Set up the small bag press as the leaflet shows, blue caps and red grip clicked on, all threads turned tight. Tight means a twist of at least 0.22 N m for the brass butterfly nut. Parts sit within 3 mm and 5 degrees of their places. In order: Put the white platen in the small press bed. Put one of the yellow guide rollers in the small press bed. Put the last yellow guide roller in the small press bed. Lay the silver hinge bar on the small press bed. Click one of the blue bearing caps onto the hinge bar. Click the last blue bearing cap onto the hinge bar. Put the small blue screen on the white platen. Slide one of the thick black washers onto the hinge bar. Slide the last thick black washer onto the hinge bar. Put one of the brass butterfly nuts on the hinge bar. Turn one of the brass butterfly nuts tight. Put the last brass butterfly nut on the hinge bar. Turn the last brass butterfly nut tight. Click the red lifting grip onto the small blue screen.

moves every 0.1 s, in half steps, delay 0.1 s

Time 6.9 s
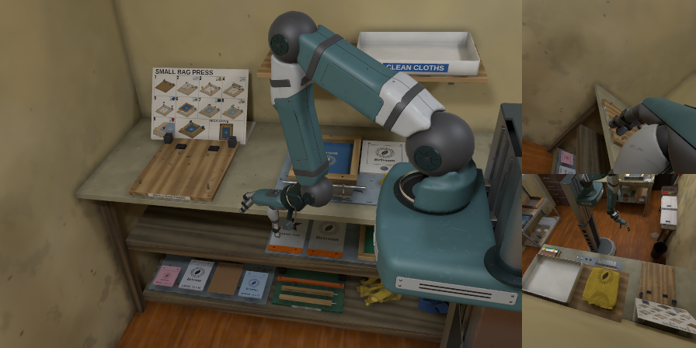C535 R485707491476595519425469559096t515488623i521606624m504606625e507579476

B465500498
B482500499
hold
hold
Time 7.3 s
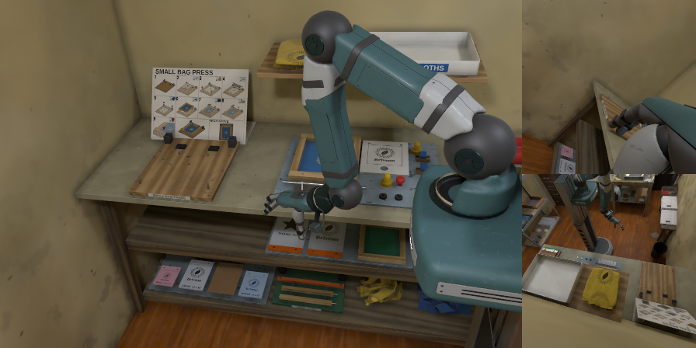C535 R497707488475595520426469559096t515488623i521606624m504606625e522579472

hold
hold
hold
hold
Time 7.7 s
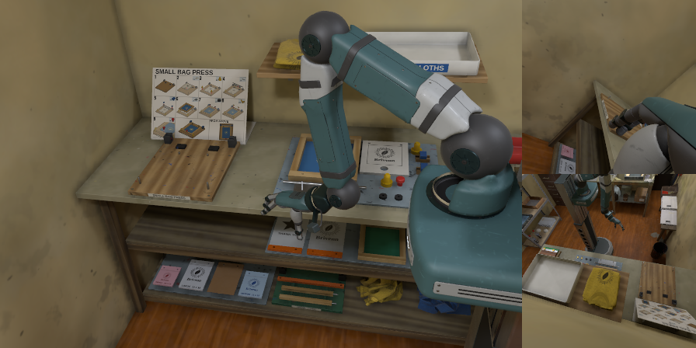C535 R497707488476595519426469559096t515488623i521606624m504606625e522579473

hold
hold
hold
hold
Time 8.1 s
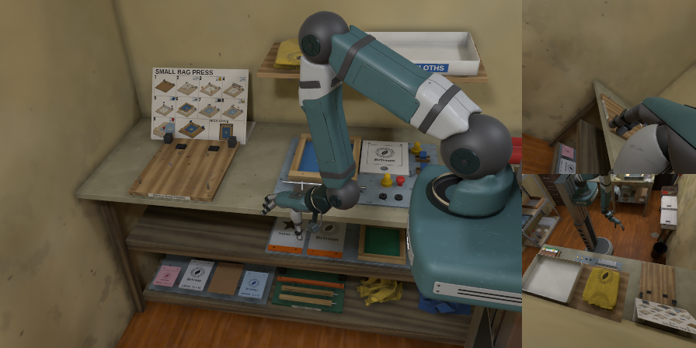C535 R496707488476595519425469559096t515488623i521606624m504606625e522579472

hold
Ri499500500m500490500
Ri497500500m500466493
Ri495500500m501445471
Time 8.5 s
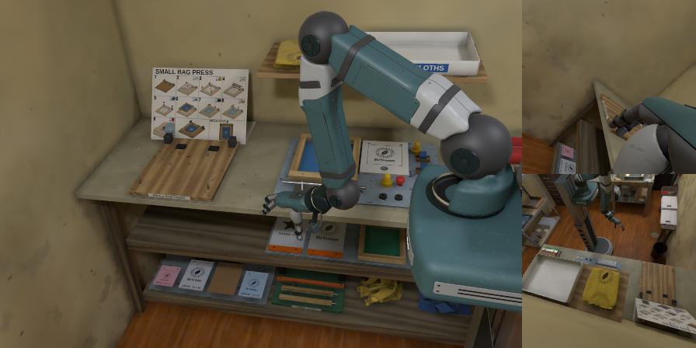C535 R496707488476595519425469559096t515488623i521606624m504600625e522579472

Ri495500500m502450457
Rm502472461
hold
Rm500497491
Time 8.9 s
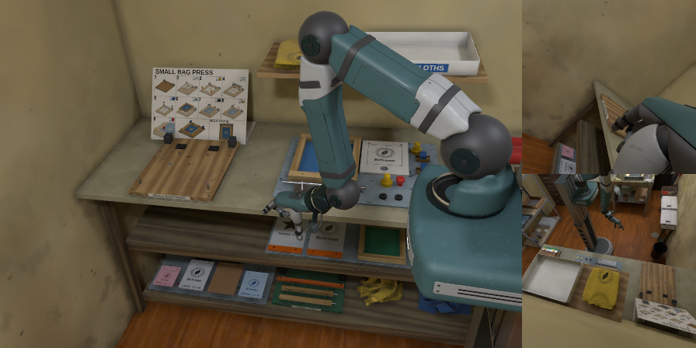C535 R496707488476595519425469559072t515488623i515605624m506544582e522579472

Rm500500494
hold
hold
hold
hold
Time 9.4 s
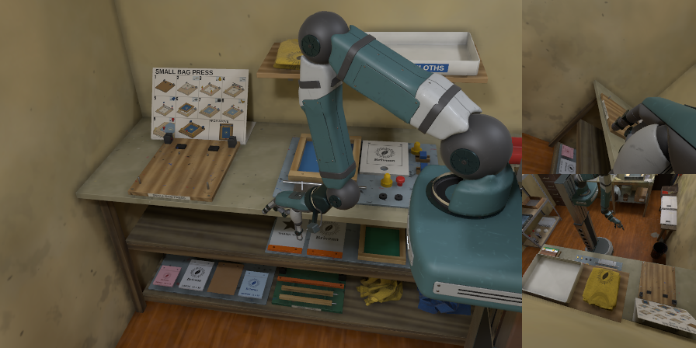C535 R496707488476595519425469559072t515488623i515605624m506544574e522579472

R506504523500506500500t500503501i500494501
R515508549499514502500t500512501i500483498
R523512573498520504500i500484497
R528514589498524504500t500512500i500485489
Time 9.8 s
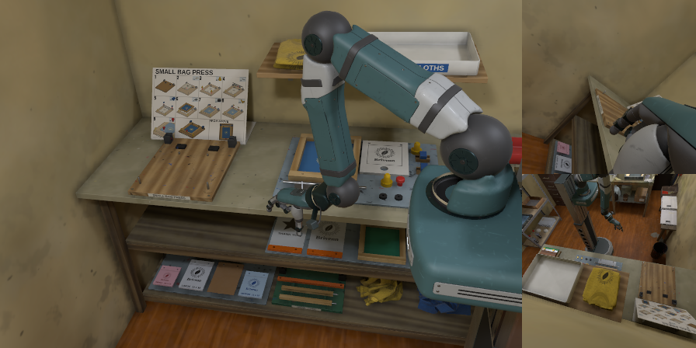C535 R498708495476595520430469564058t515495625i515593624m506544574e524579475

R533514598500526504500t500509496i501487485
R538516601500526504500t500511490i501489487
R544516602501526503500t500512483i501490493
R550514600501526503500t500510485i501491498
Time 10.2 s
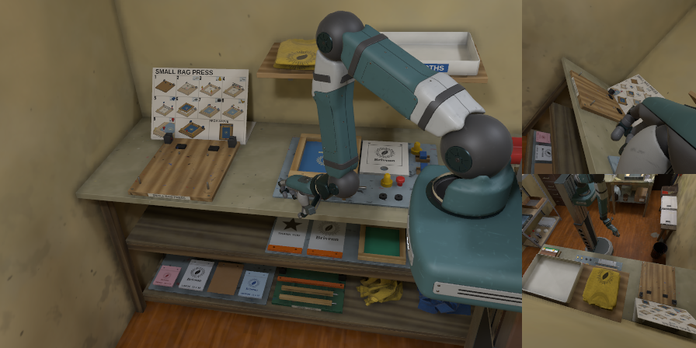C535 R505712515477594524444467576036t516509618i516576608m506544574e532583485

R554514596501526503500t501510491i501495500
R560516594501526503500t501510497i500495500
R563514591501524503500t501510499i500498500
R568514587501524503500t500505499i501493498m500500499
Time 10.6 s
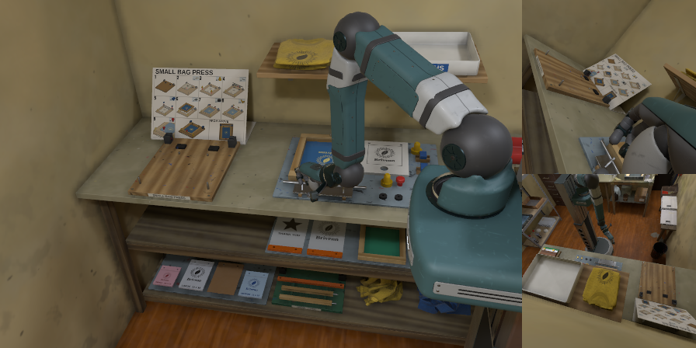C535 R516715535480594528459466585019t517522607i517568608m506544574e542587494

R571514584501524503500t500499500i500497500m500500501
R578516581501524503500t500501500m500500501
R579514577503524504500m500500501
R581512574503522504500t501504500
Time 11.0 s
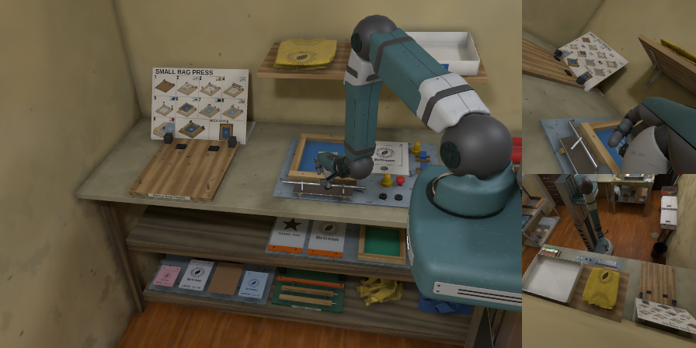C535 R531718552482593531475465590014t517525606i517565608m506543574e553591501

R586512569501522503500t501506498i501493497m500500499
R588512568501522503500t502515494i503485492m500500497
R590510565503522504500t500502499i500498499m500500499
R595508560503522504500t500496502i499506503m500500501
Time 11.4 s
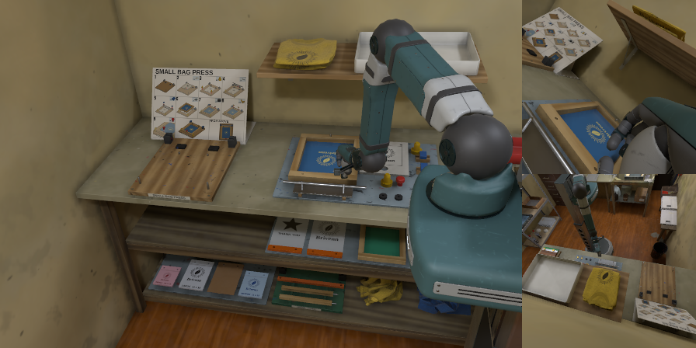C535 R548721567485593535491464593000t518535603i519556603m506543572e564595506

R598506555501522503500i498510505
R599504551501522503500t500496502
R598502546502520501500
R593502542502518501500
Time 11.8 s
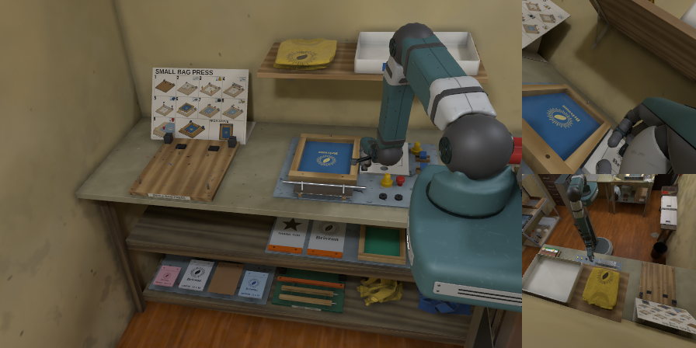C535 R568722578489592537506463593010t518529606i518565608m506543574e576599508

R583502536502516501500
R572500531504514502500
R560502524502512501500
R546502519502508501500
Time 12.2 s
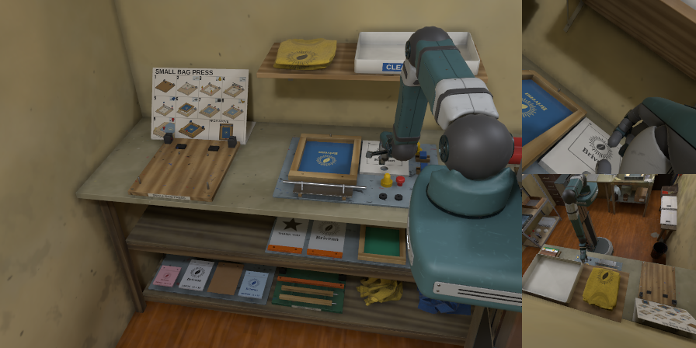C535 R584722586492591540517462591010t518529606i518565608m506543574e585602509

R528500512
R510498503500502500500
hold
hold
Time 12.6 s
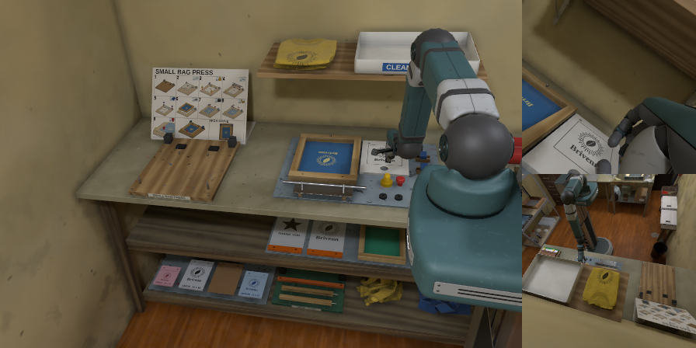C535 R589722588493591540520462590010t518529606i518565608m506543574e588603509

hold
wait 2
Re498500499
Re501500498
Re499500497
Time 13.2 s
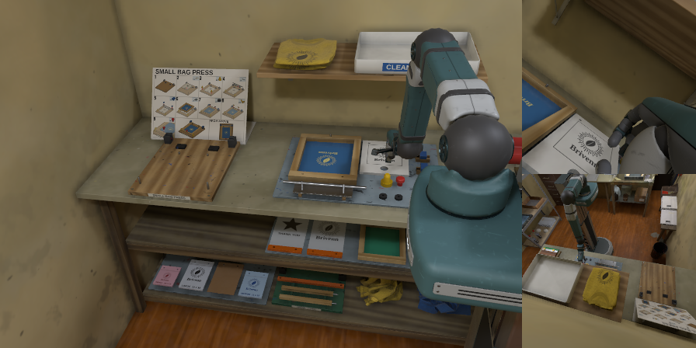C535 R589722587493591540520462590010t518529606i518565608m506543574e588603509

Re499500497
Re499500497
Re500500496
R500498500e500500496
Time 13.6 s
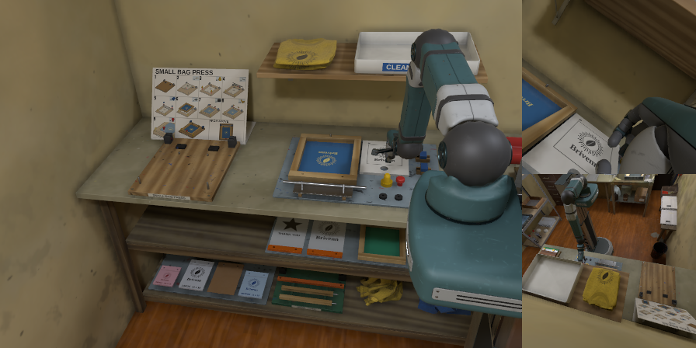C535 R589722587493591540520462590010t518529606i518565608m506543574e588603508

Re500502496
Re499500493
Re499504493
Re499502493
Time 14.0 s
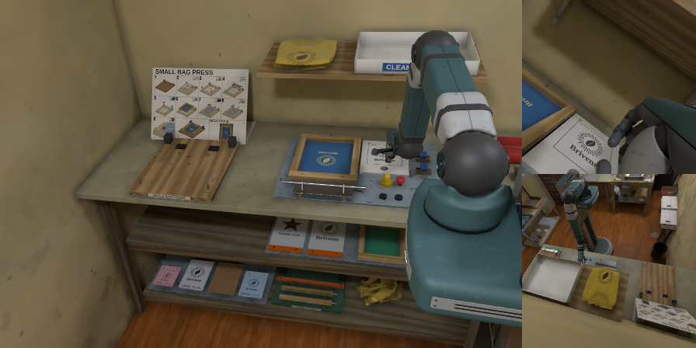C535 R589722587493591540520462590010t518529606i518565608m506543574e588604507

Re500502491
Re498504490
Re499504488
Re499504488
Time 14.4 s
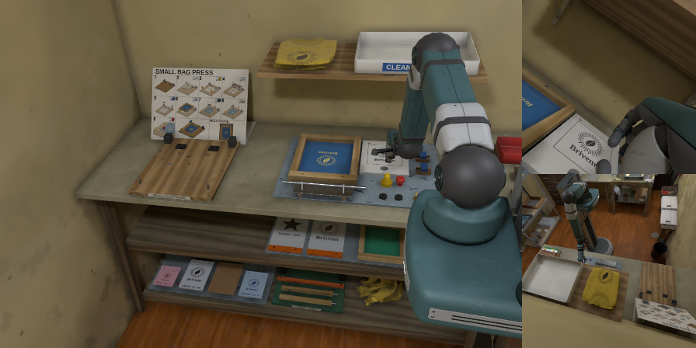C535 R589722587493591540520462590010t518529606i518565608m506543574e588605505

Re500506487
Re498506486
Re499506484
Re499506484
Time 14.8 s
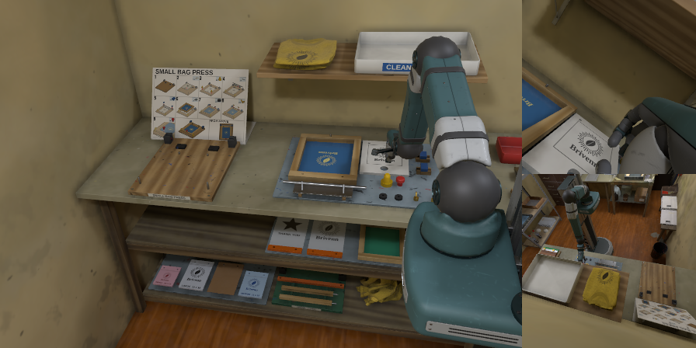C535 R589722587493591540520462590010t518529606i518565608m506543574e588606503

Re499508484
Re499508484
Re498508483
Re498508481
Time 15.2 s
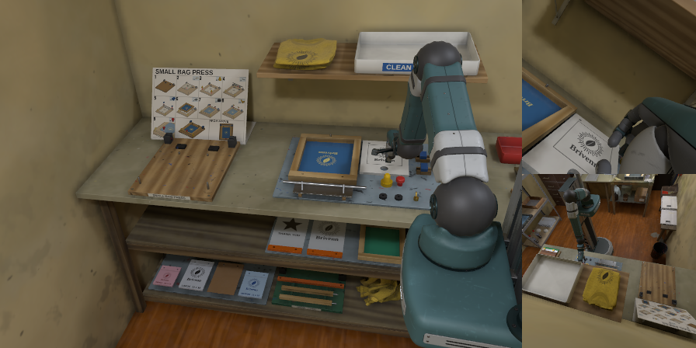C535 R589722587493591540520462590010t518529606i518565608m506543574e588607499

Re498510481
Re498510481
Re498510481
Re498512481
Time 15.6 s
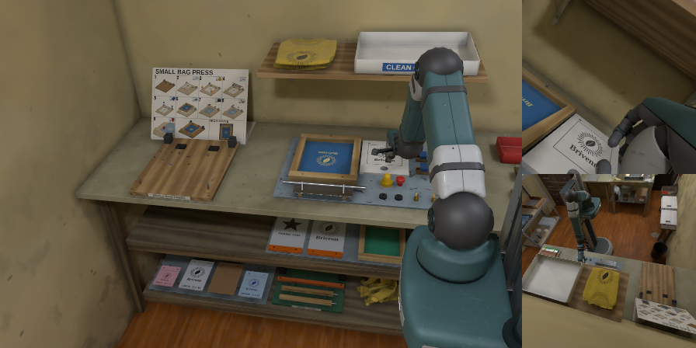C535 R589722587493591540520462590010t518529606i518565608m506543574e588609496

Re499512479
Re498514478
Re499514477
Re499516477
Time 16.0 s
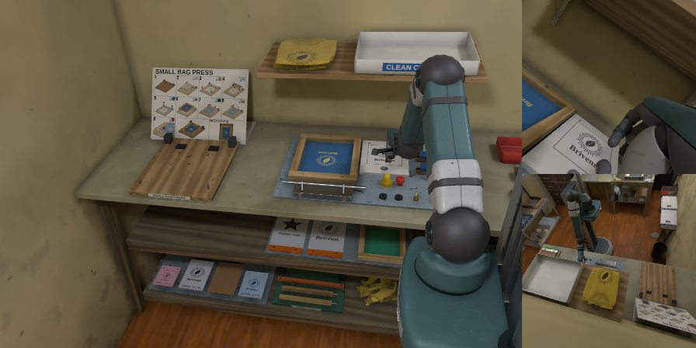C535 R589722587493591540520462590010t518529606i518565608m506543574e587612491

Re499516477
Re499518477
Re499518477
R500500500e499518477
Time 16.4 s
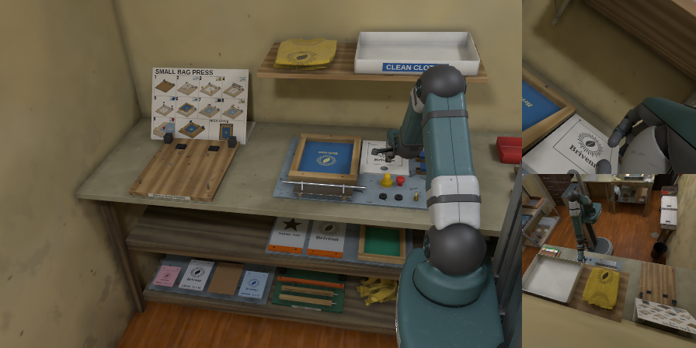C535 R589722587493591540520462590010t518529606i518565608m506543574e587616486

Re499520477
Re499522477
Re499522477
Re499522477
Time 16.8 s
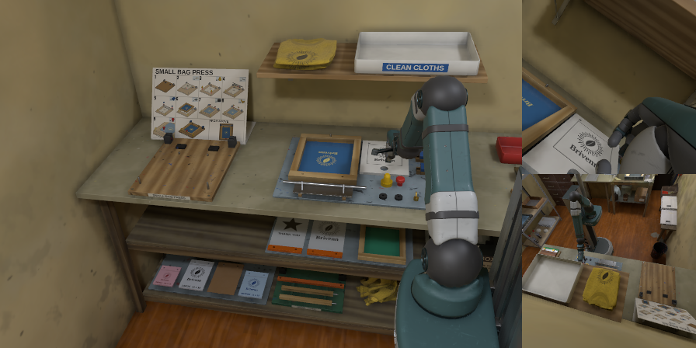C535 R589722587493591540520462590010t518529606i518565608m506543574e587620482

Re499524477
Re499524477
R500500500e498524478
Re498522481
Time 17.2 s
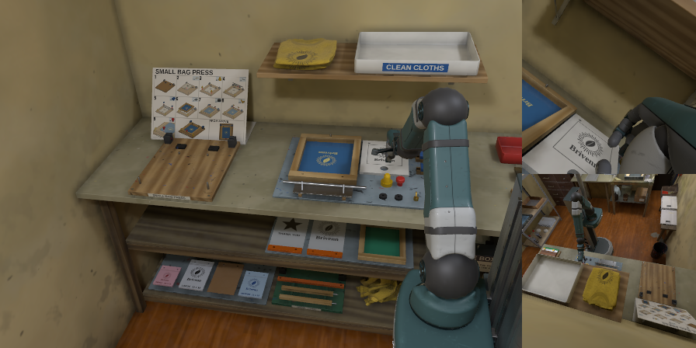C535 R589722587493591540520462590010t518529606i518565608m506543574e586624477

Re499520484
Re498518486
Re499516488
R500502500e498514490
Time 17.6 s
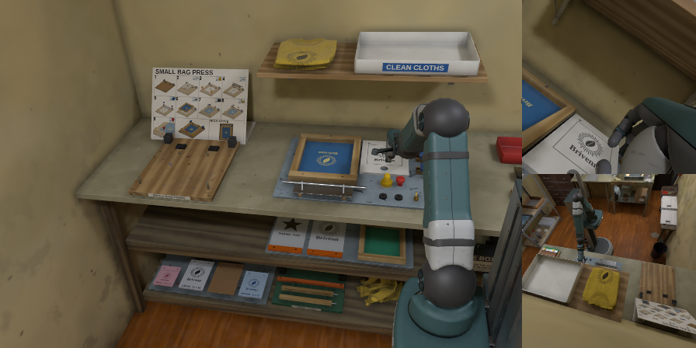C535 R589722587493591540520462590010t518529606i518565608m506543574e586629473

Re500512491
Re499512493
hold
Re498508495
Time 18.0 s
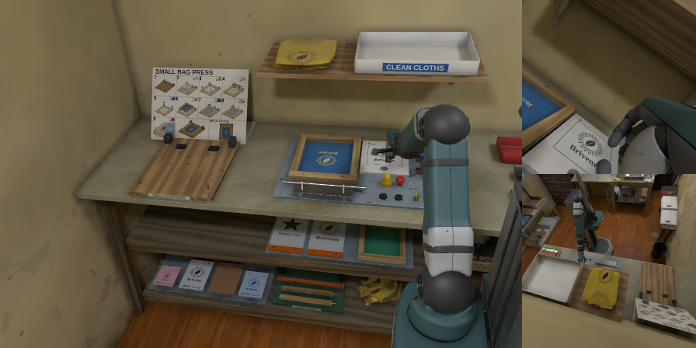C535 R589722587493591540520462590010t518529606i518565608m506543574e586631471

hold
hold
hold
hold
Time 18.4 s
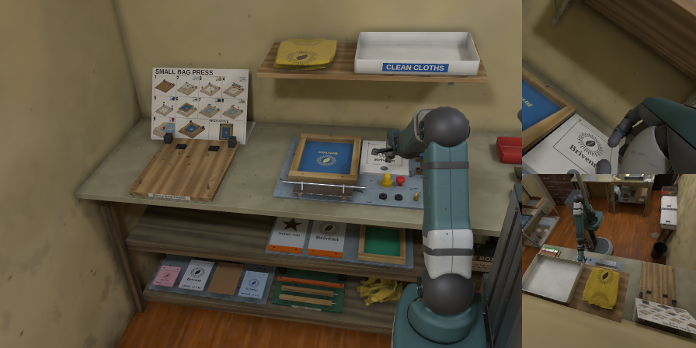C535 R589722587493591540520462590010t518529606i518565608m506543574e586632470

R499516493493498496500t499494501i499506500
R497530487484494492500
R498542483478492491500t499495500
R498546481476490490500
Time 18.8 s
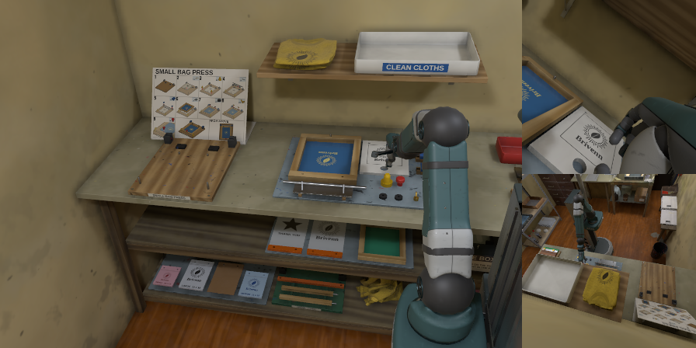C535 R589726586495594533516468593018t517524607i517570608m506543574e586633471

R498544481476490490500
R499538484480492492500
R500530487485494494500
R500522491488494496500
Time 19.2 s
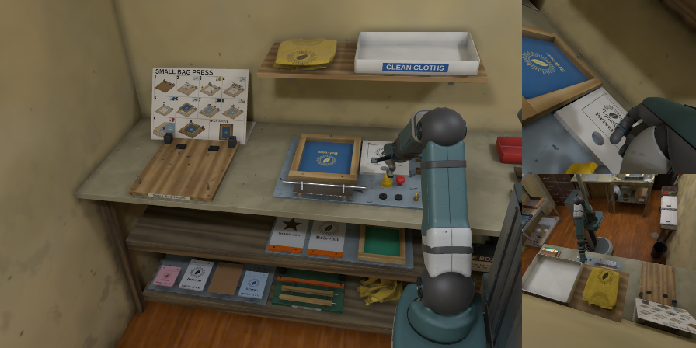C535 R589735581500598518508482598019t517523607i517571608m506543574e586635473

R500512496
hold
R501500498500500500500
hold
R500502500
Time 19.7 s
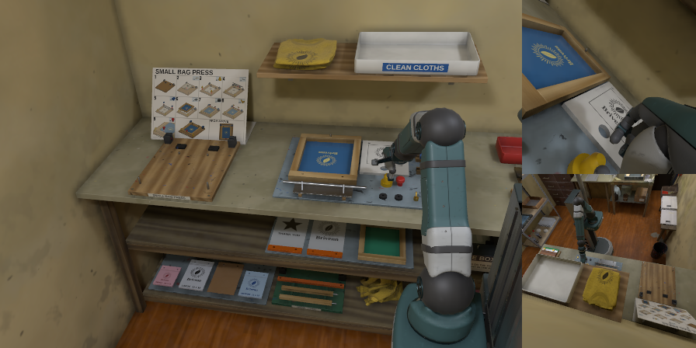C535 R589738580501599514506486599019t517523607i517571608m506543574e586635475

R500516500
R500530500
R500534500
R501526498
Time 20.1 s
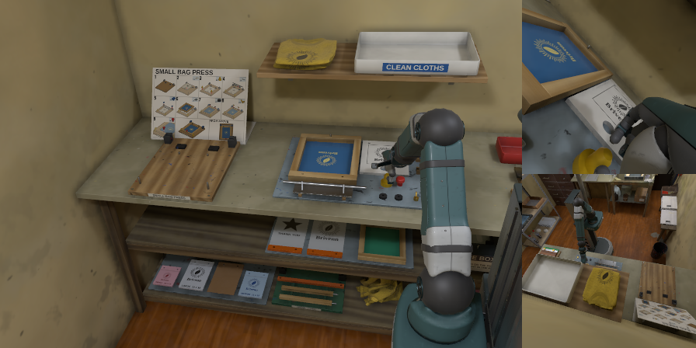C535 R589742580501599514506486599019t517523607i517571608m506543574e586637476

R501516498
hold
hold
hold
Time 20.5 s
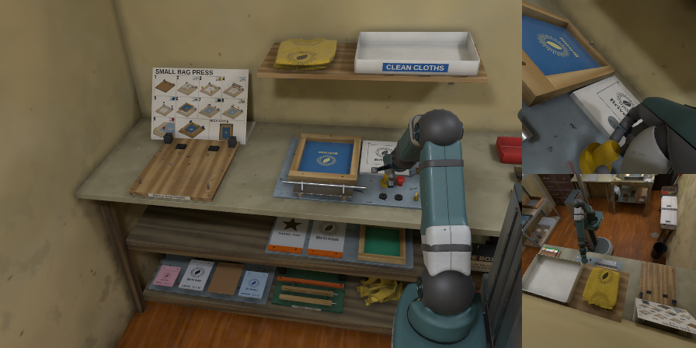C535 R589744580501599514506486599019t517523607i517571608m506543574e586638478

Rt501505500i501495500
hold
Ri501495500
Ri500495500
Rt500501500i500495500
